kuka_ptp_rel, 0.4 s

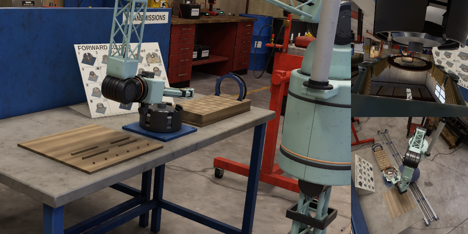R joints -48 67 108 -46 85 -4, 530 185 136, 8 -99 -15, 100 8 0, 137. Torso joints 241. Camera -522 1673 535, 55 -79 -27, -81 -59 8

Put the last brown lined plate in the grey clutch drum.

PTP_REL {A1 -3.00, A2 5.89, A3 -8.87, A4 2.32, A5 8.73, A6 -1.90}
GRIP(128.0)
